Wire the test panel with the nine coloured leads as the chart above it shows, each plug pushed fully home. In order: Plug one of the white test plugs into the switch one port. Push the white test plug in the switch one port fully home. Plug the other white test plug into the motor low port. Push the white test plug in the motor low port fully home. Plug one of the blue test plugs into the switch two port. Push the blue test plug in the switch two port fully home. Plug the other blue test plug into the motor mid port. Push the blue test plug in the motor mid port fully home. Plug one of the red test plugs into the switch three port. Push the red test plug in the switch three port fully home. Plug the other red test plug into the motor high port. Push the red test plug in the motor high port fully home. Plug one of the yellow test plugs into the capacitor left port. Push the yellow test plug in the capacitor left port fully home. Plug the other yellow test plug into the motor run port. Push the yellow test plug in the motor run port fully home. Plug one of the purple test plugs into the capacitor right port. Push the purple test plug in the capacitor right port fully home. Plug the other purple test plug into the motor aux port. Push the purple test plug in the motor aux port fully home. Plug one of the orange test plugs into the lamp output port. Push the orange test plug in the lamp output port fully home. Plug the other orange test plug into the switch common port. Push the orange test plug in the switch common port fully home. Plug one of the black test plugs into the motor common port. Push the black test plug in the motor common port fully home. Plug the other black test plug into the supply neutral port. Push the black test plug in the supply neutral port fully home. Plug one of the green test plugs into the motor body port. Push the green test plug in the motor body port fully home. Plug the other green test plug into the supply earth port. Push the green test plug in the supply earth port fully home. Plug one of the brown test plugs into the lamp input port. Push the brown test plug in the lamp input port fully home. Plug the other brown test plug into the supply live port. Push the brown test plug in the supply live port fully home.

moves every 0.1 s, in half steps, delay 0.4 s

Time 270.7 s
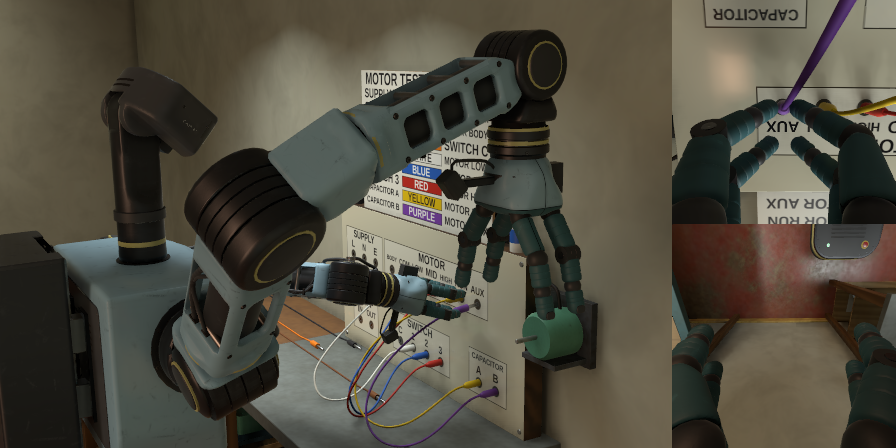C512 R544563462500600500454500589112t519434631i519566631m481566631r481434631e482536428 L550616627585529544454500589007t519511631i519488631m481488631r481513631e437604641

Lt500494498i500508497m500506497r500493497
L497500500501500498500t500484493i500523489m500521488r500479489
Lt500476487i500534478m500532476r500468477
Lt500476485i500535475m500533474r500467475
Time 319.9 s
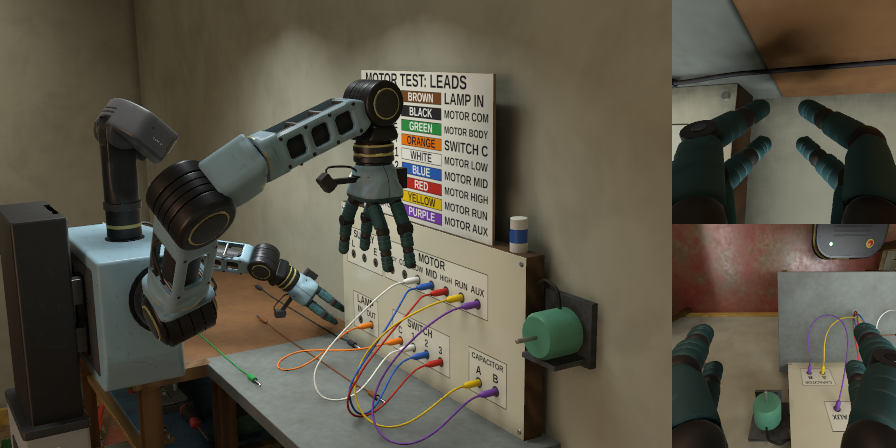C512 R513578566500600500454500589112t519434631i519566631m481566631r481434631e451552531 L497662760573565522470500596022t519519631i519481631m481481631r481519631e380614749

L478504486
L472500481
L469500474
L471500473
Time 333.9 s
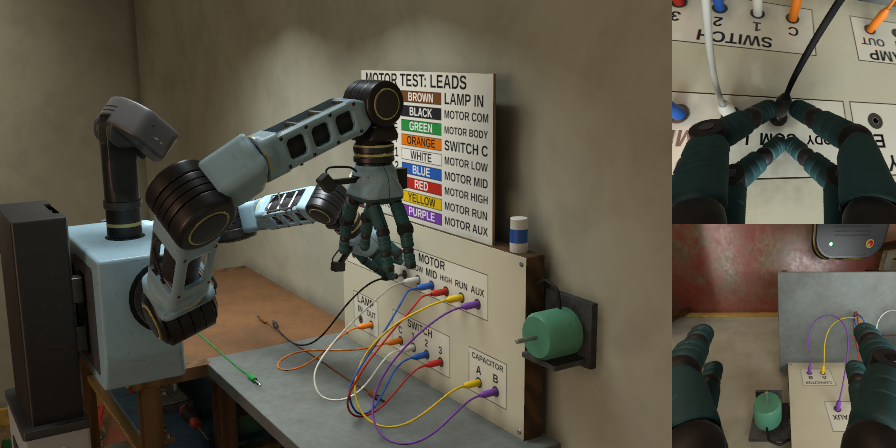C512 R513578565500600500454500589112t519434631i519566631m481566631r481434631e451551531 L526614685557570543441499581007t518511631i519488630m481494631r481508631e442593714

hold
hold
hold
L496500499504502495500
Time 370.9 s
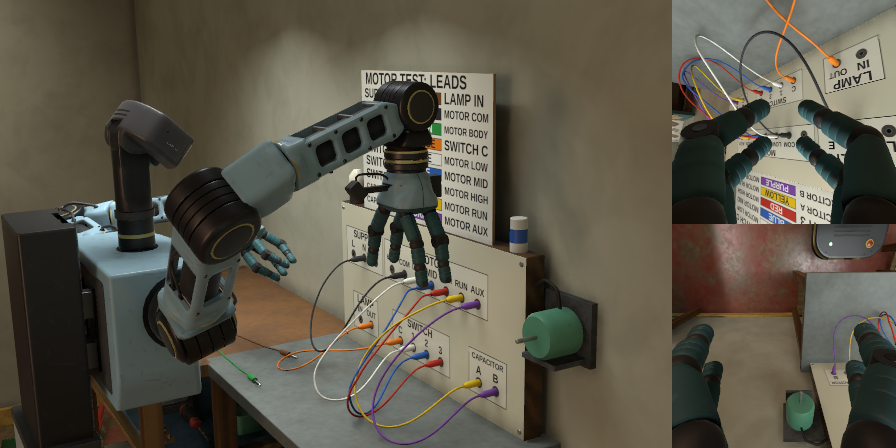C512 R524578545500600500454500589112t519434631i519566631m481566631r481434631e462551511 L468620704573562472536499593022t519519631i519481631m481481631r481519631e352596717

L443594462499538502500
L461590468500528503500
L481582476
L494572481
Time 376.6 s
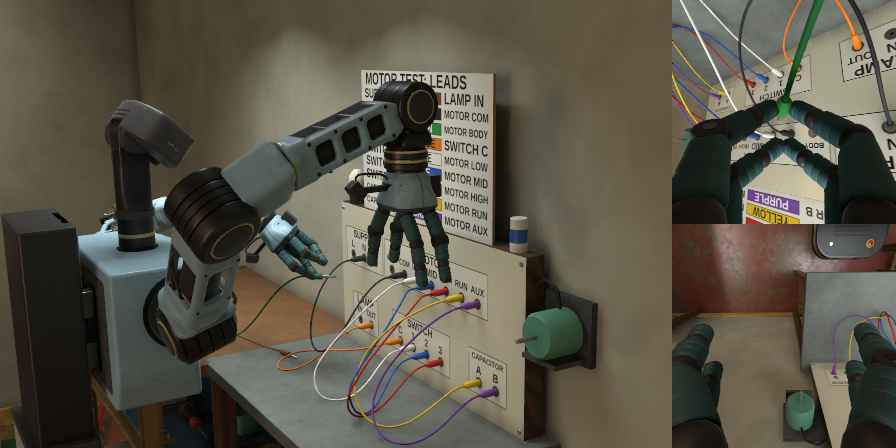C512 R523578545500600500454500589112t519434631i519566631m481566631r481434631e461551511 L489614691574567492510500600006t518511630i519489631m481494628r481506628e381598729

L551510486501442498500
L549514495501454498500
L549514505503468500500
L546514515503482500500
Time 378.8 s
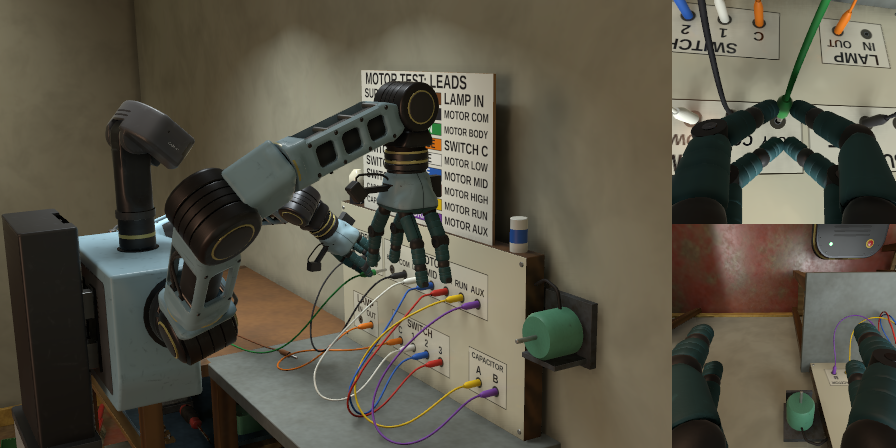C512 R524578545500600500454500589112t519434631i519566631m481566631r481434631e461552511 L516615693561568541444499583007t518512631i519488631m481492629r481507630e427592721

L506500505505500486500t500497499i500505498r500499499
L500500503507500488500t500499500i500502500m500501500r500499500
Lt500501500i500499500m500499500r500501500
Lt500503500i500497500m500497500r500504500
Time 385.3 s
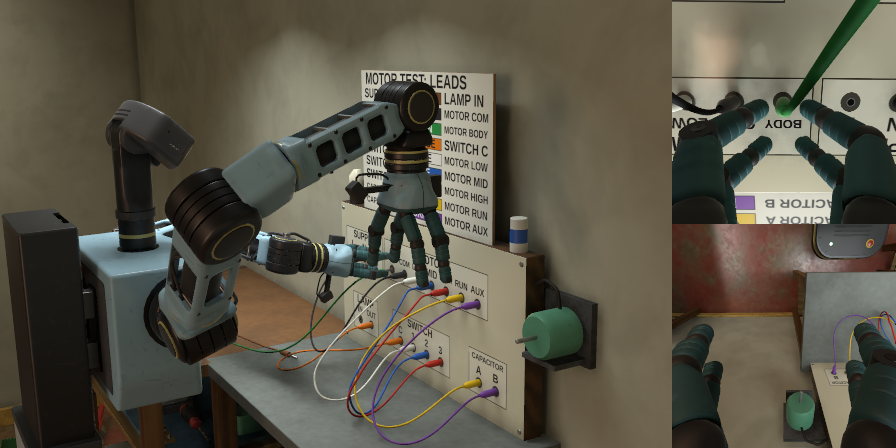C512 R524578545500600500454500589112t519434631i519566631m481566631r481434631e461552511 L520615696587521545454500589024t519520631i519480631m481481631r481518631e419601725

L489498494491500518500
L488498493487500523500
L488498493487500523500
L491498496490500517500
hold
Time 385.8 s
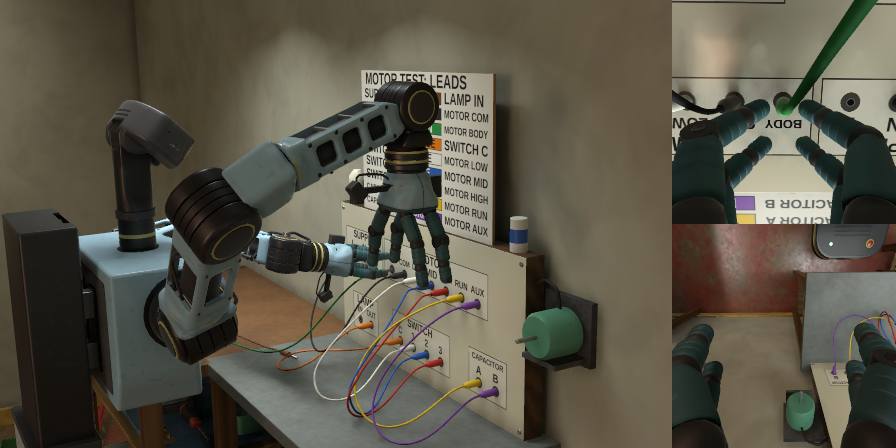C512 R524578545500600500454500589112t519434631i519566631m481566631r481434631e461551511 L520615696586523545454500589023t519519631i519481631m481481631r481519631e419600725

hold
hold
hold
hold
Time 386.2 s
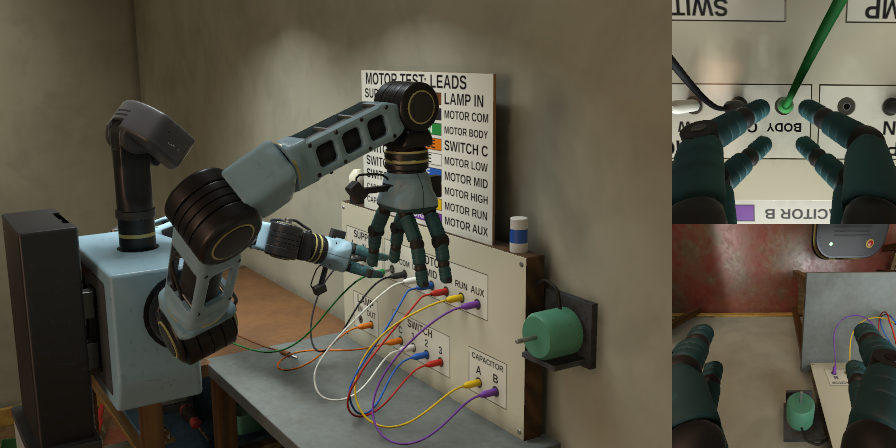C512 R524578545500600500454500589112t519434631i519566631m481566631r481434631e461551511 L519615694583536543454500589023t519519631i519481631m481481631r481519631e419598725

hold
hold
L496500502
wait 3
L497500500501500498500
L490502497502500497500
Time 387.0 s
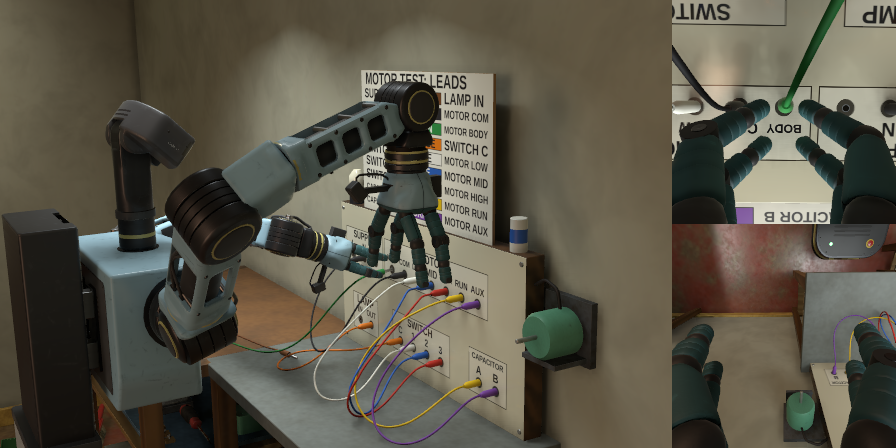C512 R524578545500600500454500589112t519434631i519566631m481566631r481434631e461551511 L518615694582538543454500589023t519519631i519481631m481481631r481519631e419598725

L484504495505500494500t500495500i500505500m500505500r500495500
L482504494504500491500
L485504496506500489500t500495500i500505500r500495500
L490502497507500488500t500495500i500505500m500505500r500495500
L494502498508500486500t500495500i500505500m500505500r500495500
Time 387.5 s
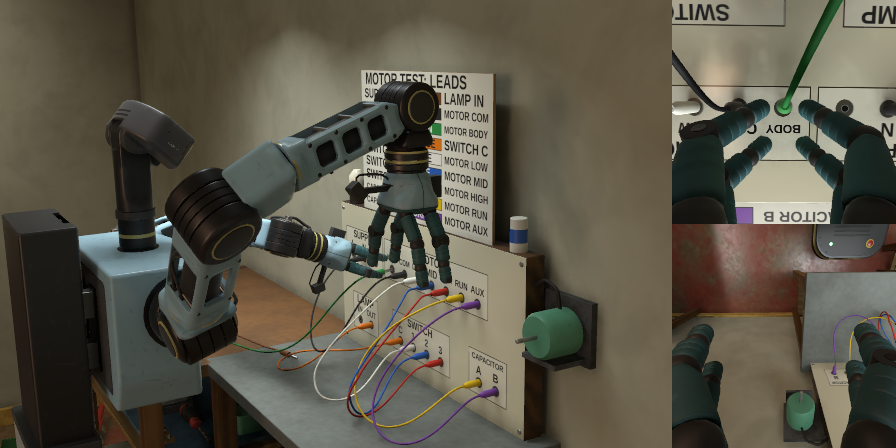C512 R524578545500600500454500589112t519434631i519566631m481566631r481434631e461551511 L518615694582537543454500589023t519519631i519481631m481481631r481519631e419598725

L494500498506500485500t500495500i500505500m500505500r500495500
L494500498505500486500t500494500i500503500m500505500r500495500e499504502
L496500499504500491500t500500499i500500499m500505500r500495500
L497500500503500492500m500505500r500495500
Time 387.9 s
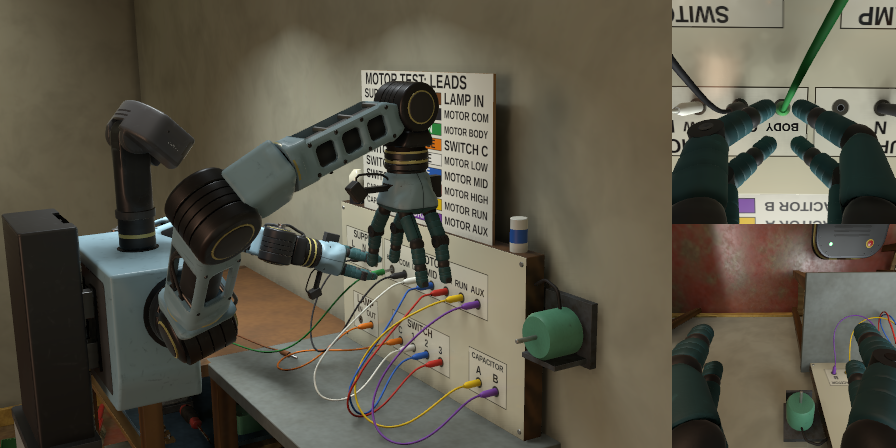C512 R524578545500600500454500589112t519434631i519566631m481566631r481434631e461551511 L516616694584531544454500589011t519513631i519486631m481486631r481513631e417600726

Lt500493497i500511496m500507497r500492497
Lt500482492i500525488m500521488r500479487
L497498500501500498500t500474486i500536477m500532476r500467475
Lt500473484i500538473m500534473r500466472
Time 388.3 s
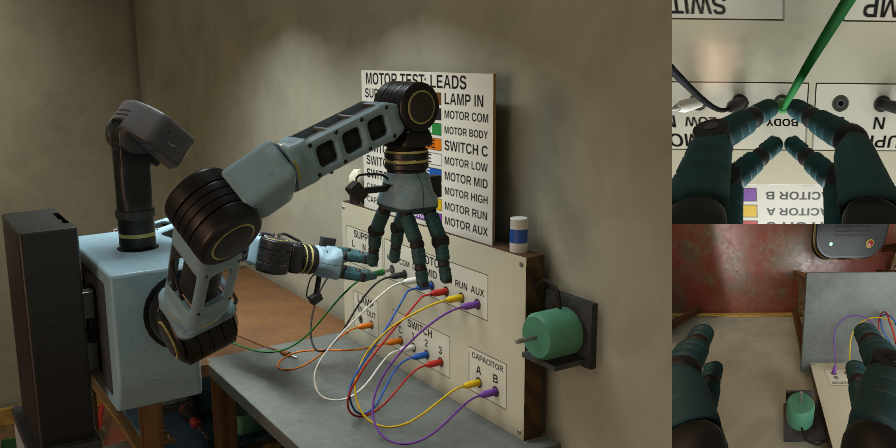C512 R524578545500600500454500589112t519434631i519566631m481566631r481434631e461551511 L515616693586523545454500589006t519510632i519487632m481492631r481508631e417601726

Lt500477487i500534477m500530478r500470478
Lt500481490i500529483m500525484r500475483
Lt500485493i500524487m500519488r500480488
Lt500489495i500518491m500514492r500486492
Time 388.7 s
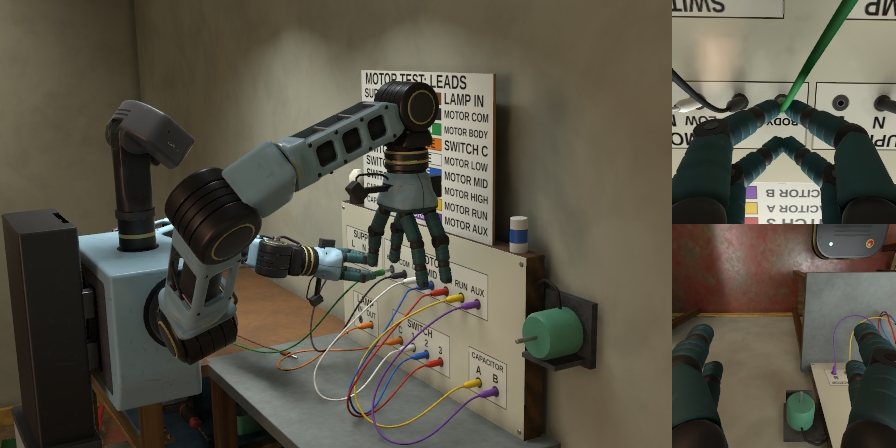C512 R524578545500600500454500589112t519434631i519566631m481566631r481434631e461551511 L515616693587521545454500589002t519507630i519490631m481495630r481505630e417601726

L500498500t500493497i500512495m500508496r500492496
L500494500t500494498i500509497m500505497r500495497
L503492500
L506494502
L508496503
Li500511496
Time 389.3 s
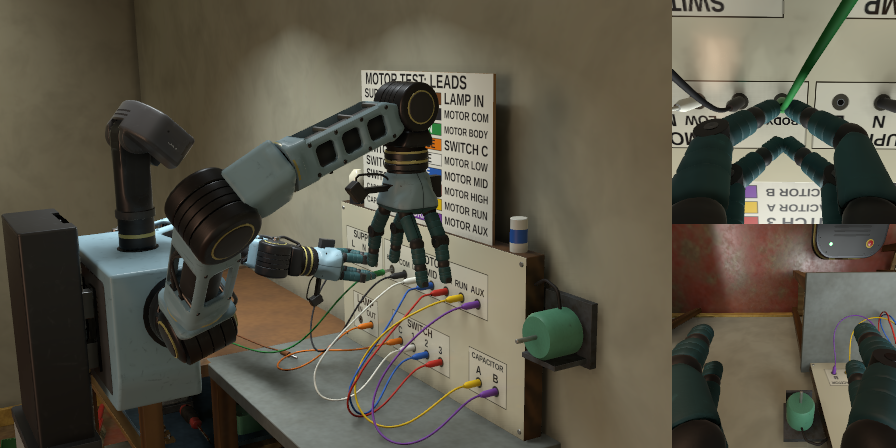C512 R524578545500600500454500589112t519434631i519566631m481566631r481434631e461551511 L515616693587521545454500589002t519508631i519489631m481494630r481505630e417601726

Lt500493497i500512495m500508497r500492497
Lt500492497i500513495m500509496r500491496
Lt500491496i500515494m500510495r500490495
Lt500490496i500516493m500511495r500489494
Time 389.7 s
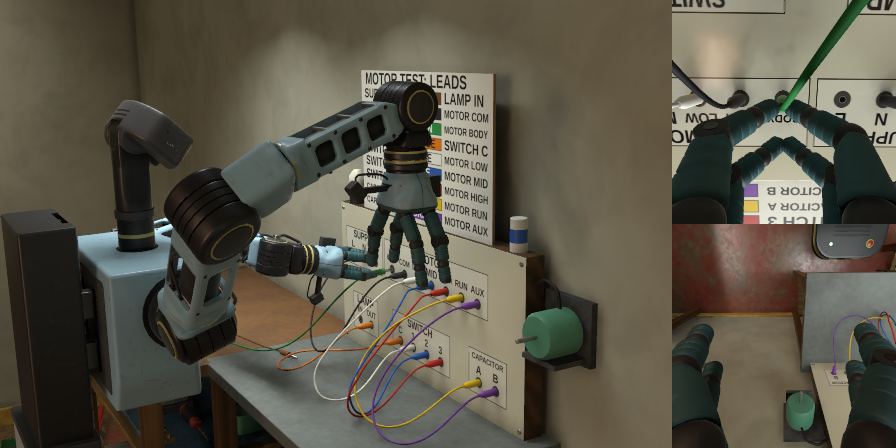C512 R523578545500600500454500589112t519434631i519566631m481566631r481434631e461551511 L516615693587521545454500589003t519508631i519489631m481493630r481506630e417601726

Lt500490495i500517492m500512494r500488493
L506500505t500489495i500518492m500514493r500487493
L511500506t500488495i500519491m500515493r500486493
L514500508t500487494i500520490m500516492r500484492
L516500509i500522489m500517491r500483491
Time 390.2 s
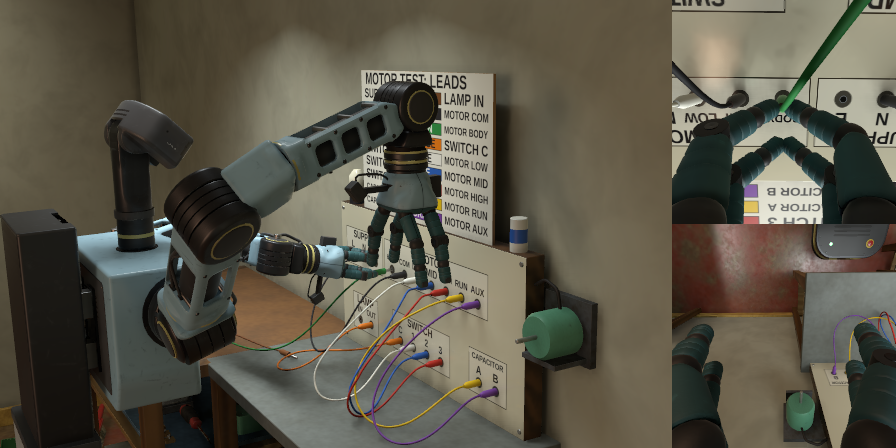C512 R523578545500600500454500589112t519434631i519566631m481566631r481434631e462551511 L516615693587521545454500589003t519508631i519489631m481494630r481505630e417601726

L516500509
L517500510t500489495i500519492m500514493r500486493
L522502511t499488495i500520491m500515492r500485492
L523504513t499487494i500521490m500516491r500483491
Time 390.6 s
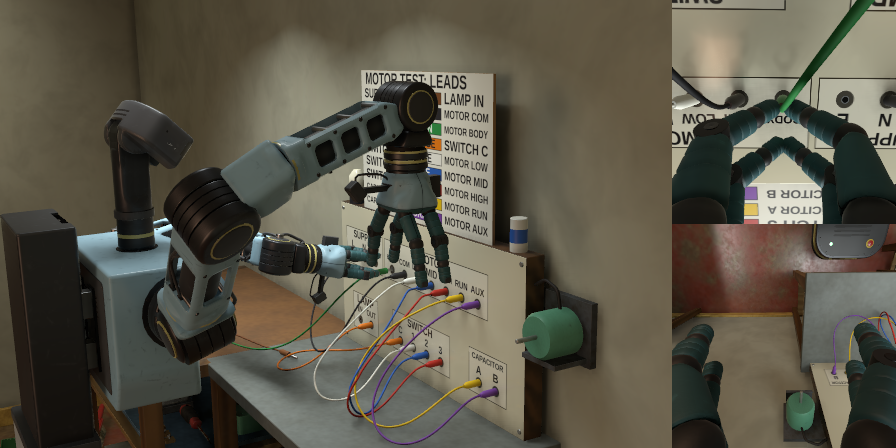C512 R523578545500600500454500589112t519434631i519566631m481566631r481434631e462551511 L517615694587521545454500589002t519507631i519489631m481494630r481505630e418601725

L525504514t499486493i500522489m500518490r500482490
L526504515t500485493i500523488r500481489
L523502513t500484492i500524487m500520488r500480488
L522502511i500526486m500521488r500479487
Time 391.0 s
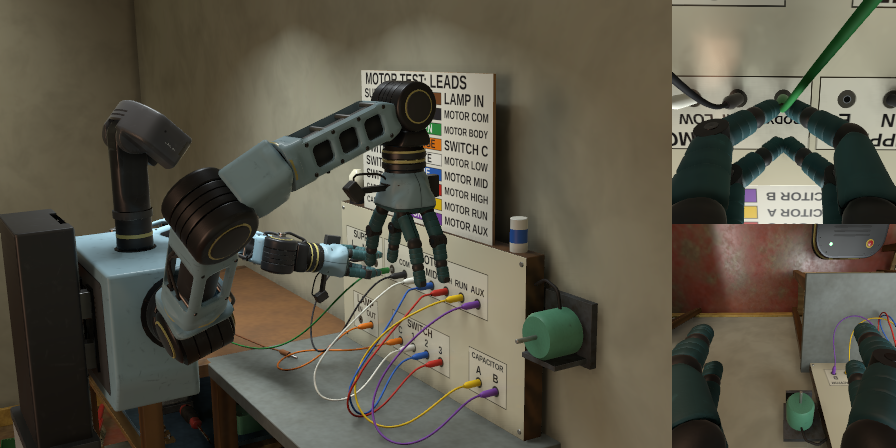C512 R523577544500600500454500589112t519434631i519566631m481566631r481434631e462551511 L518614694587521545454500589002t519508631i519489631m481494630r481505630e418601725

Lt500483492m500522487r500478487
Lt500482491i500527485m500523486r500477486
Lt500482490i500528484m500524485r500476485
L519504512t500481490i500530483m500525484r500475484
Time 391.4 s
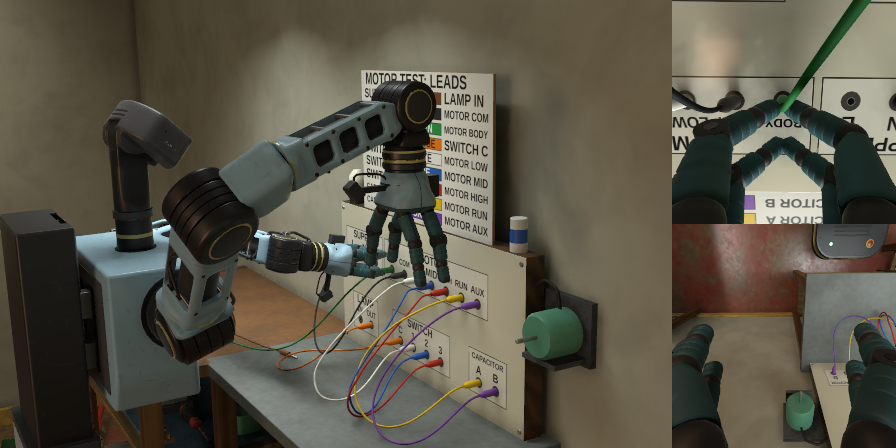C512 R523577544500600500454500589112t519434631i519566631m481566631r481434631e462551511 L520615696587521545454500589002t519507630i519489631m481494630r481505630e419601725

Lt500480489i500530482m500526483r500474483
Li500531481m500527482r500473482
L516504509t499482491i500528484m500523485r500476485
L510504507t499493496i500515492m500510493r500490493
L505504504t500507500i500498499m500493500r500508500
L503504502t500511501i500491500m500487501r500514501
L499502502t500512502i500490501r500513502
Lt500509501i500490501
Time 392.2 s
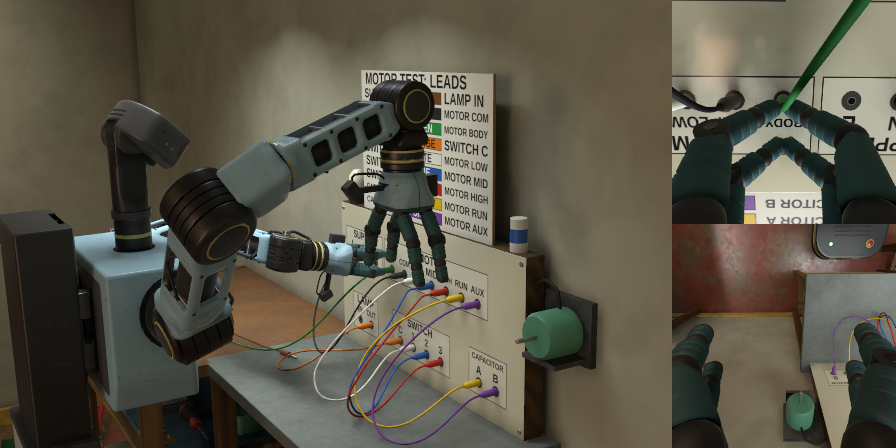C512 R522577544500600500454500589112t519434631i519566631m481566631r481434631e462551511 L521614696587522545454500589001t519507630i519490631m481495630r481505630e419601725

L486496495t500503500i500496501m500496501
L483496492t500499500i500500501
L476492489499500502500
L465484483498500506500i500501500
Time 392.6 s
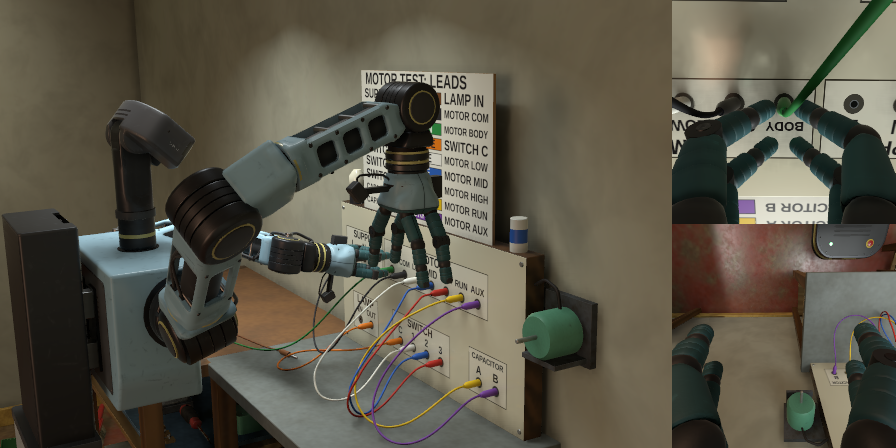C512 R524578545500600500454500589112t519434631i519566631m481566631r481434631e462551511 L522615696587521545454500589018t519517631i519484630m481485630r481515630e419601725

L448472483493498512500e482476507
L431462485491496518500e477464507
L414458505489490522500
L403462532487484520500
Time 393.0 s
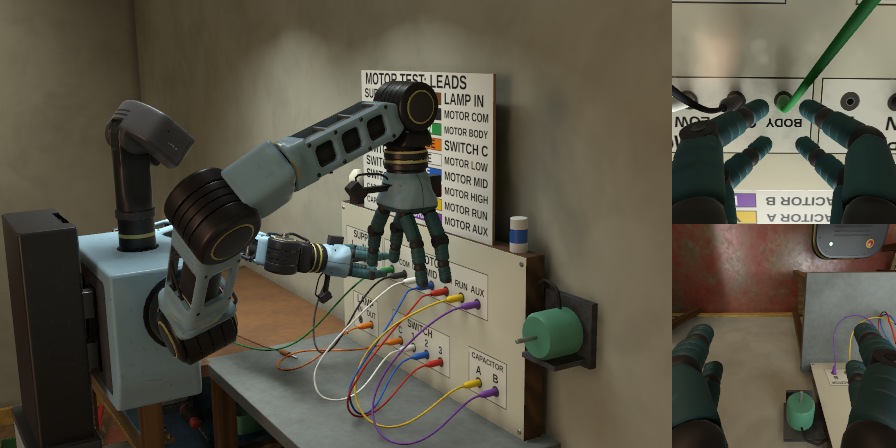C512 R523578545500600500454500589112t519434631i519566631m481566631r481434631e461551511 L519615695587521545454500589023t519520631i519480632m481481631r481519631e418601725

L396470561490476517500
L394480583489468514500
L392490599490462513500
L394500610492456511500
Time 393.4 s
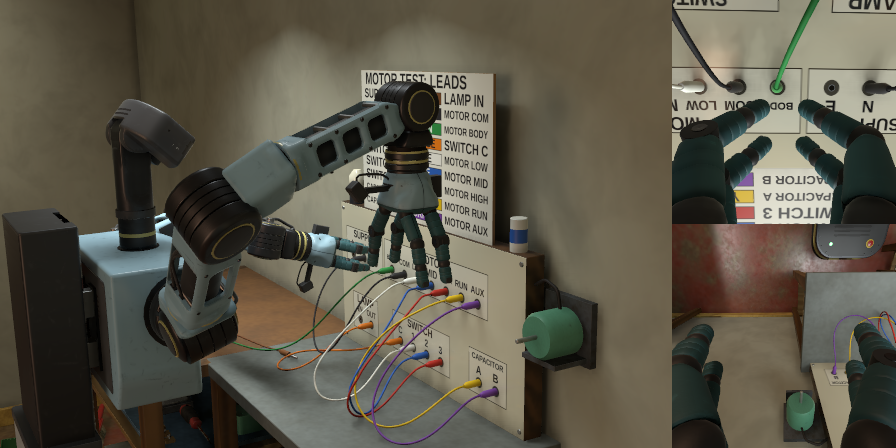C512 R524578545500600500454500589112t519434631i519566631m481566631r481434631e461551510 L509610693584530545452500588022t519519631i519481631m481481631r481519631e414596727

L396506617492452511500
L397512623490450510500
L399520624490448510500
L398530621490444507500
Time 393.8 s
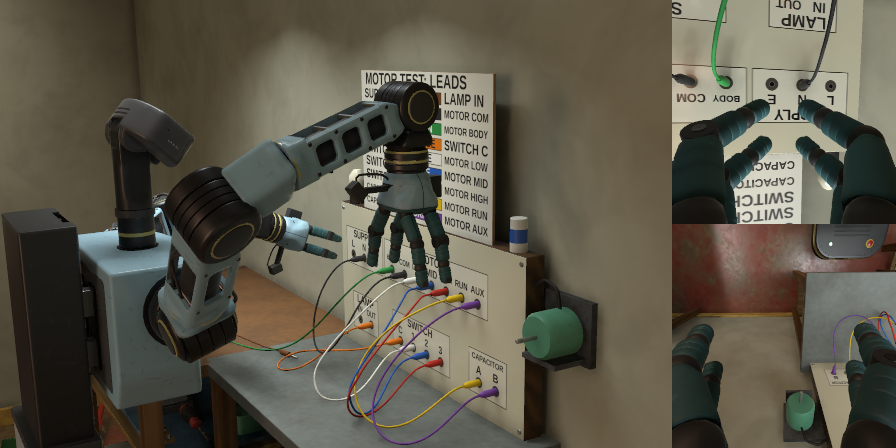C512 R524578545500600500454500589112t519434631i519566631m481566631r481434631e461551510 L492606705573540555439501580022t519519631i519480631m481481631r481519631e400594730

L399542617490440507500
L399554614491438506500
L399562610489436504500
L398566608490434503500
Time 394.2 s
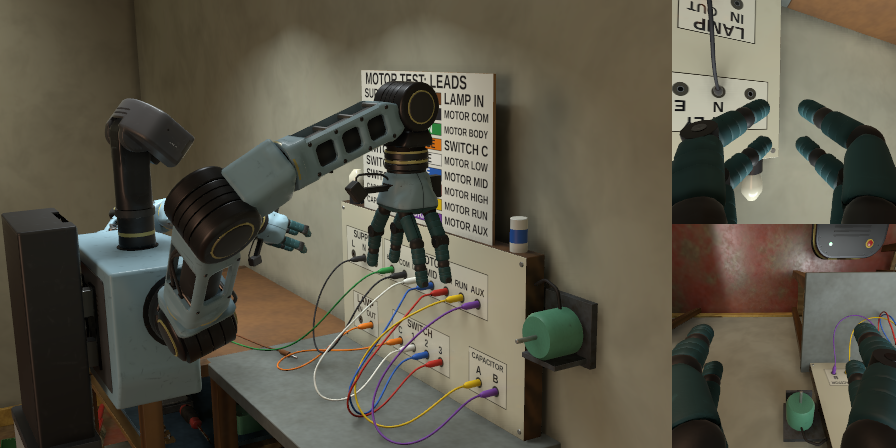C512 R524578545500600500454500589112t519434631i519566631m481566631r481434631e461551510 L475608725554547570421501561022t519519631i519480631m481481631r481519631e384596730

L400572600490432503500
L398578588490432503500
L398586571492432501500
L399592554490430500500
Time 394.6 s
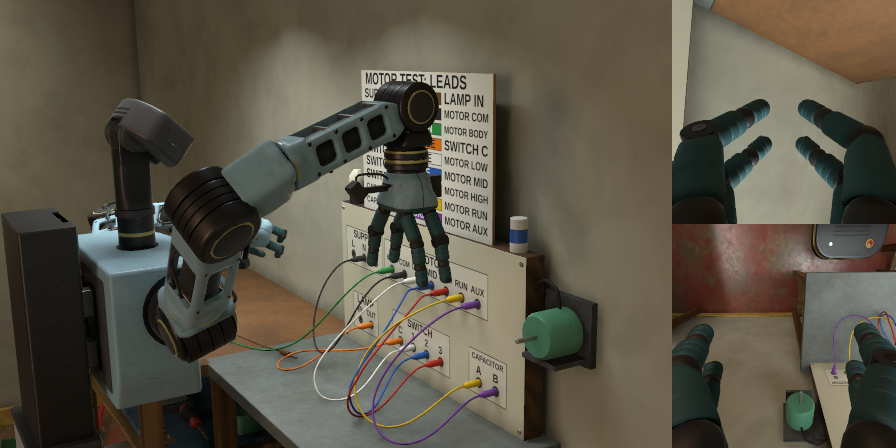C512 R524578545500600500454500589112t519434631i519566631m481566631r481434631e461551510 L458616744527553580405501531022t519519631i519480631m481481631r481519631e373598727

L403596542490432500500
L410598532491434498500
L425592526491442498500
L443584519494452498500
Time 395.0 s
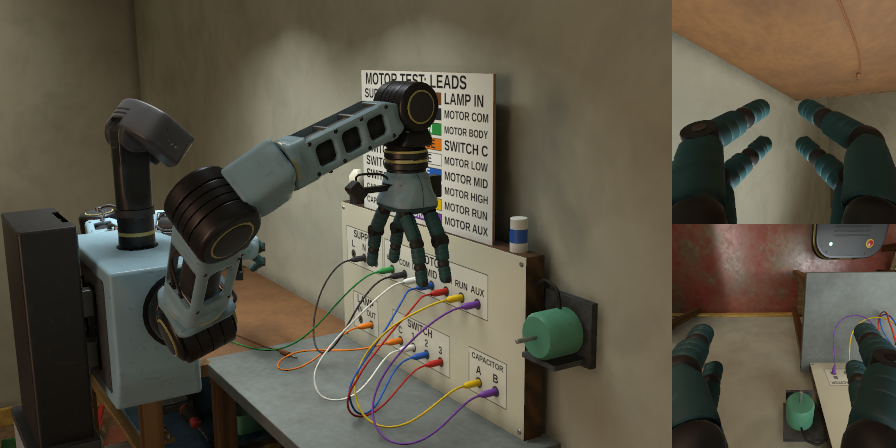C512 R524578545500600500454500589112t519434631i519566631m481566631r481434631e461551510 L441629759496558581400501494022t519519631i519480631m481481631r481519631e368600726

L459568514496464499500
L474550508497476498500
L485532504498486499500
hold
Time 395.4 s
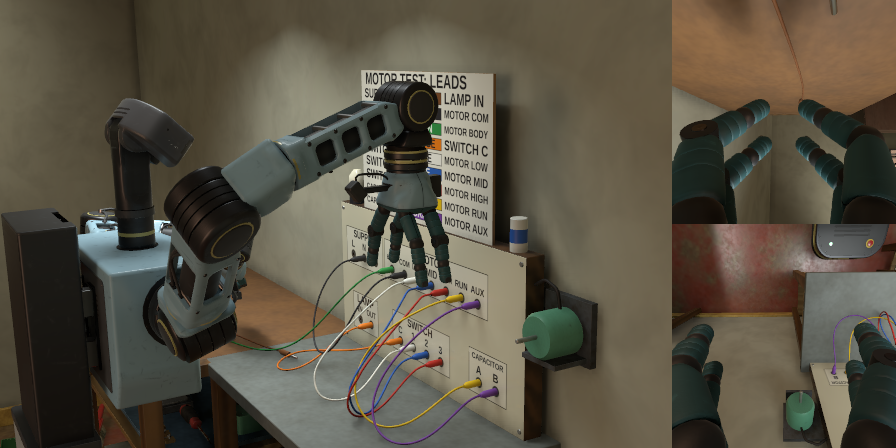C512 R523578545500600500454500589112t519434631i519566631m481566631r481434631e461551510 L426645765468562571409500458022t519519631i519480631m481481631r481519631e368601726

hold
hold
hold
hold
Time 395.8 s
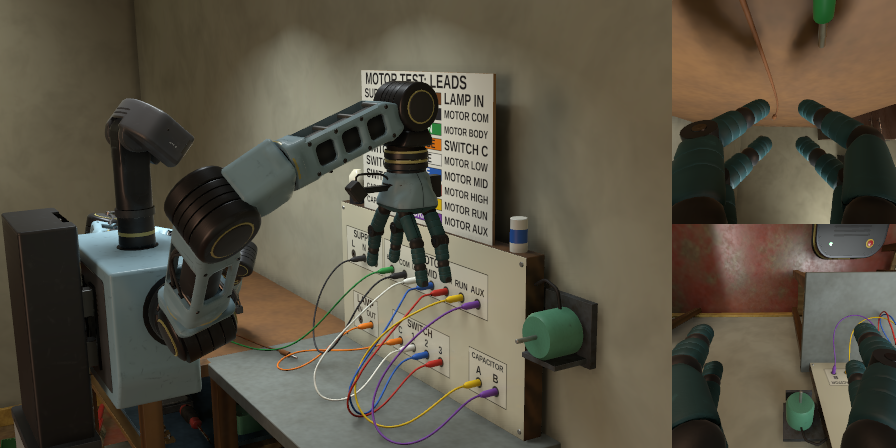C512 R524578545500600500454500589112t519434631i519566631m481566631r481434631e461551510 L421655767457564563418500443022t519519631i519480631m481481631r481519631e370602726

hold
L500498497
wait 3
B500499500
B499490500
B497476500
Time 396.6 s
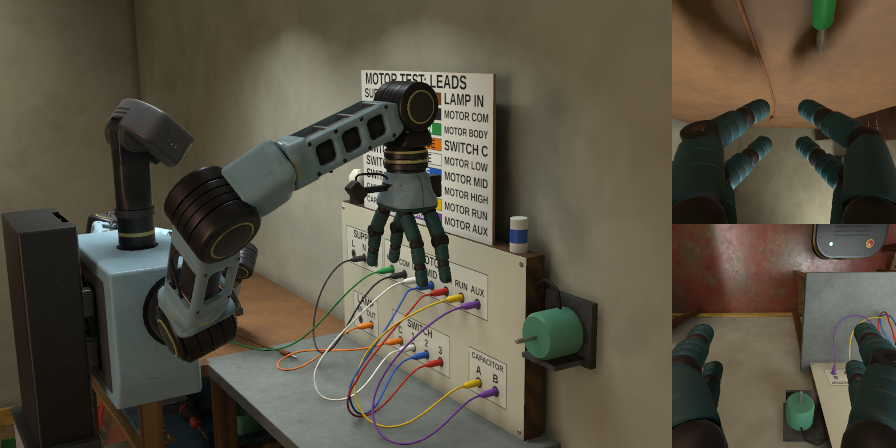C512 R523578545500600500454500589112t519434631i519566631m481566631r481434631e461551511 L420656767456564563418500443022t519519631i519480631m481481631r481519631e370603726

B495463500
B495458499
B495462499
B497475500
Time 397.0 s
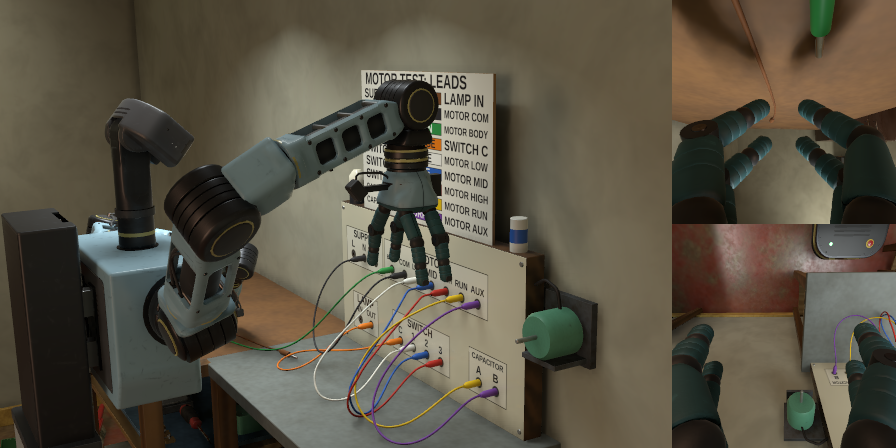C512 R524577544500600499454501589112t519434631i519566631m481566631r481434631e462551509 L421657766456565562418500443022t519519631i519480631m481481631r481519631e371603725

hold
hold
hold
hold
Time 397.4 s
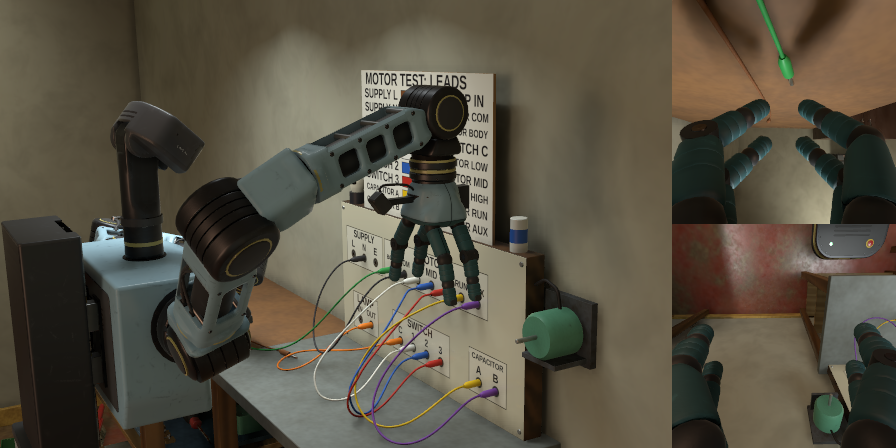C512 R531578524499600501454499589112t519434631i519566631m481566631r481434631e468551493 L428654747456563563418500443022t519519631i519480631m481481631r481519631e377603710

hold
hold
hold
hold
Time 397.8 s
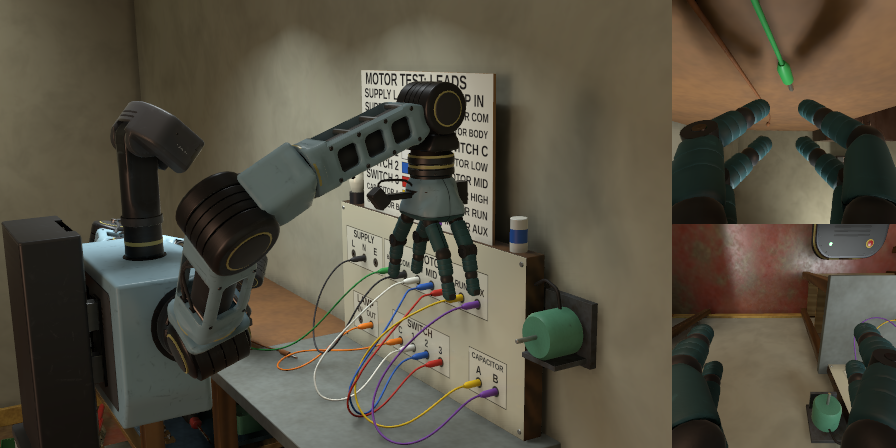C512 R530577527500600499454501589112t519434631i519566631m481566631r481434631e468551492 L427656749456564563418500443022t519519631i519480631m481481631r481519631e378603707

hold
hold
hold
L496508502
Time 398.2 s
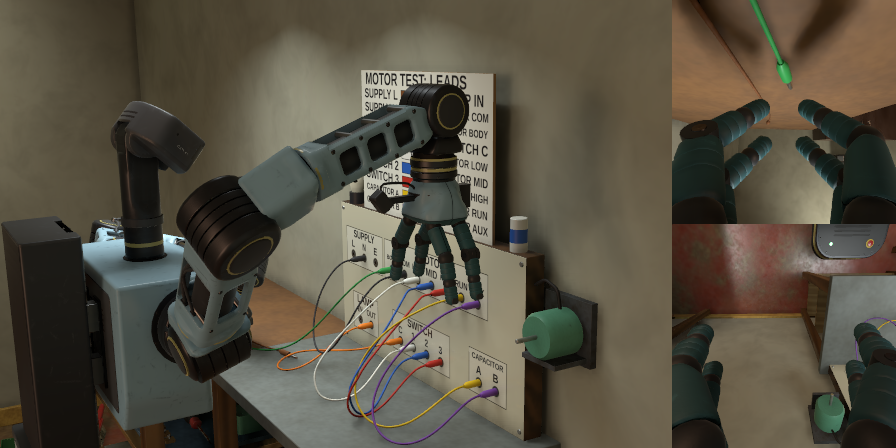C512 R531578526500600500454500589112t519434631i519566631m481566631r481434631e468551491 L428655748456564563418500443022t519519631i519480631m481481631r481519631e378603707

L492522507
L489540514
L487550518
L488548516
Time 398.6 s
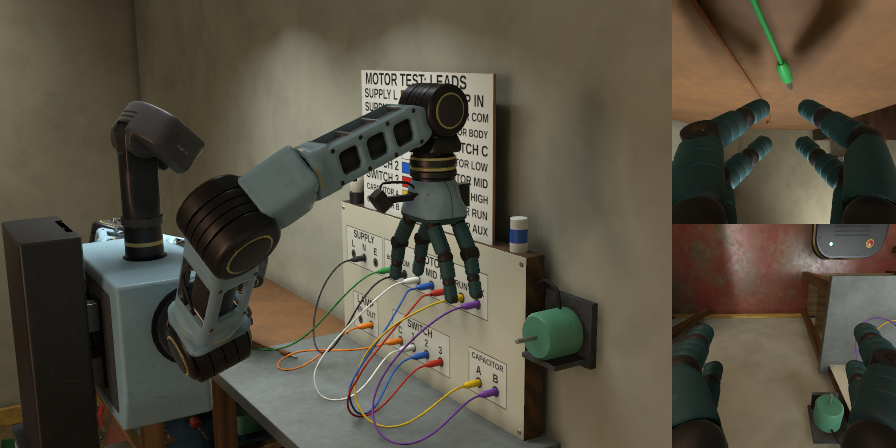C512 R531578526500600500454500589112t519434631i519566631m481566631r481434631e468551491 L428656748456564563418500443022t519519631i519480631m481481631r481519631e378603707

L489540512t500498500i500502500m500501500r500499500
L492528507t500496498i500506498m500506498r500494498
L495518504t500497500i500504500m500503500r500497500
L497510500498502499500t500497499i500505498m500505498r500495498
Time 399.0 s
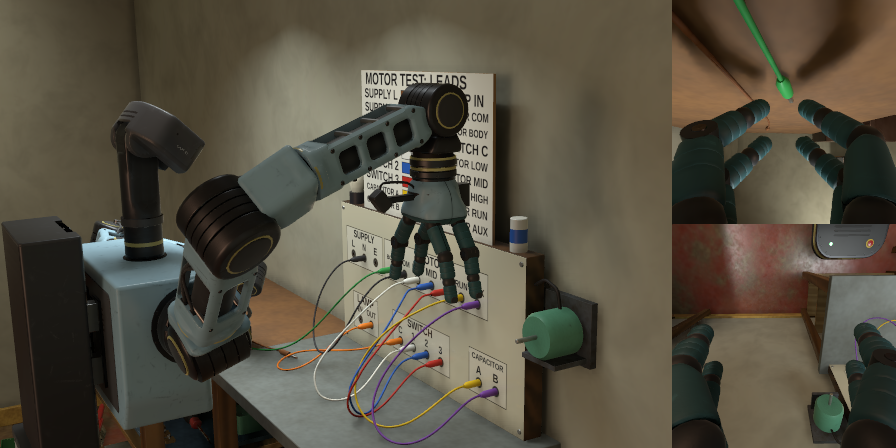C512 R531578526500600500454500589112t519434631i519566631m481566631r481434631e468551491 L426662751456564563418500442022t519519631i519480631m481481631r481519631e378603708

Lt500499501i500500501m500500501r500500501
Lt500498499i500505499m500504499r500496499
Lt500495498i500510497m500509497r500491497
L497506500500500500500t500491497i500515495m500513495r500486495
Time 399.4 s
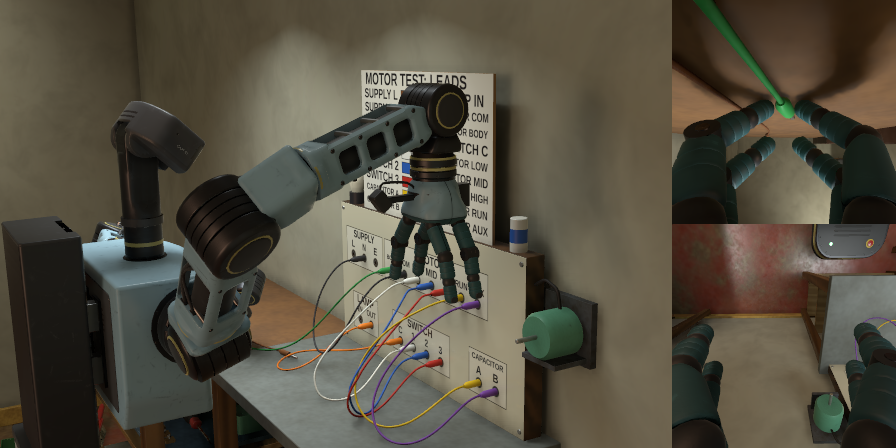C512 R531578526500600500454500589112t519434631i519566631m481566631r481434631e468551491 L425667752456564563418500443016t519516630i519484631m481485630r481515630e379604708

L497504500i500514495
L496498499m500507497
L496492499t500493498
L496480499i500513496m500507498
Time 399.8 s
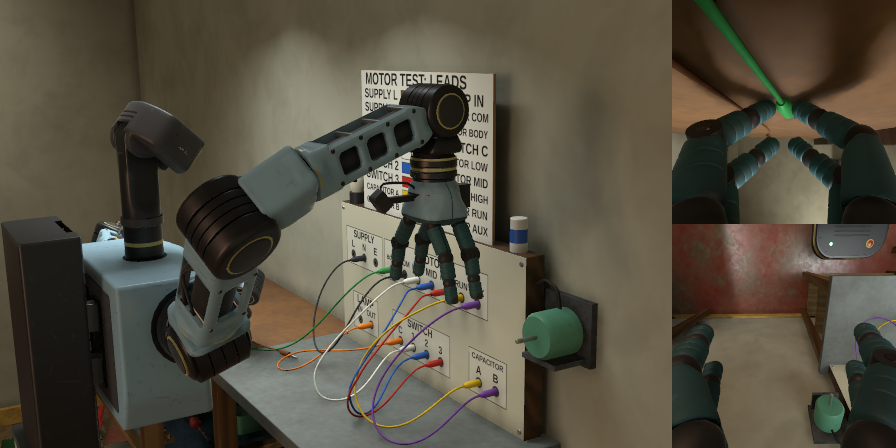C512 R531578526500600500454500589112t519434631i519566631m481566631r481434631e469551491 L425667752457564563418500443010t518513629i519486630m481490629r481510629e378604708

L498470499t500494498i500510497m500505499r500496499
L498462499t500497499i500505498m500500501r500500501
L498460499i500504499m500499501r500501501
L498462499t500498499m500499500
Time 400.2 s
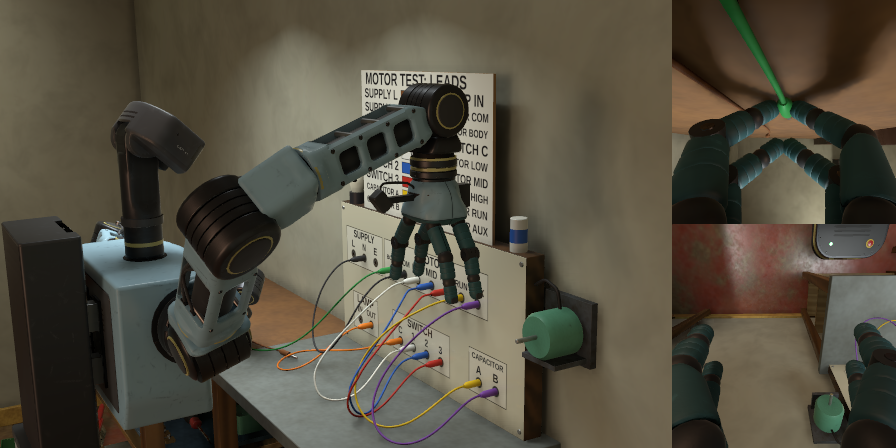C512 R531578526500600500454500589112t519434631i519566631m481566631r481434631e468551491 L425666752456564563418500443007t518512630i519489630m481494628r481506628e378604708

L498470499
L498482499t500496499i500506498m500501499r500499499
hold
hold
